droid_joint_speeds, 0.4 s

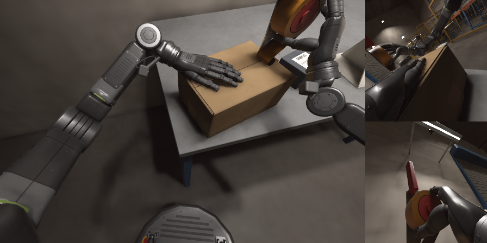R joints 58 59 -57 108 105 43 -13, 622 -231 259, 84 53 3, 22 -39 90, 96, tips 18 -9 123, 21 112 119, 4 109 125, -15 103 122, -36 88 110. L joints 68 16 -42 73 103 -81 -62, 526 -32 76, -11 -44 -89, 21 87 -45, 30, tips 55 -104 74, 27 -144 97, 4 -154 102, -18 -145 97, -39 -123 85. Torso joints 165. Base. Head 5 47. Camera 164 5 468, 53 6 -85, 9 -100 -2

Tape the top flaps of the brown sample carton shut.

[0.00, -0.01, 0.00, 0.01, 0.01, 0.00, -0.02, 0.07, 0.000, 0.000, 0.000, 0.000, 0.000, 0.000, 0.000, 0.000, 0.000, 0.000, 0.000, 0.000, 0.000, 0.000, 0.000, 0.00, 0.00, 0.00, -0.01, 0.00, 0.00, 0.00, 0.85, -0.001, 0.001, 0.000, 0.000, 0.000, 0.000, 0.000, 0.000, 0.000, 0.000, -0.002, 0.000, -0.003, 0.000, -0.001, 0.000, 0.000, 0.000, 0.000, 0.00, 0.00]
